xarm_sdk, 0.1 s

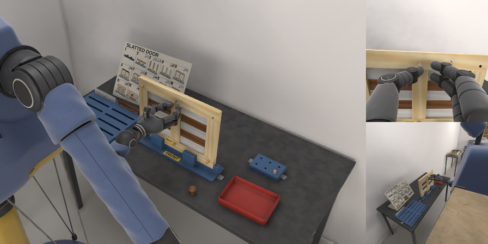R 594 -280 289, 100 -5 -2, -5 -100 -1, 13, tips 0 -18 176, 15 17 178, -15 17 178. Base. Camera -453 -1115 1331, 62 46 -64, 60 -80 0
arm.set_servo_cartesian([594.2, -280.4, 288.5, -158.6, -88.7, -24.0])
arm.set_gripper_position(72)
arm.move_thumb(0.0, -18.1, 176.3)
arm.move_index(15.2, 17.2, 177.7)
arm.move_middle(-15.2, 17.4, 177.7)
base.move(0.0, 0.0, 0.0)

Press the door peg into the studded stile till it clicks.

arm.set_servo_cartesian([604.4, -280.6, 289.3, -157.5, -88.7, -25.1])
arm.set_gripper_position(76)
arm.move_thumb(0.0, -18.6, 176.4)
arm.move_index(15.2, 17.5, 177.8)
arm.move_middle(-15.2, 17.6, 177.6)
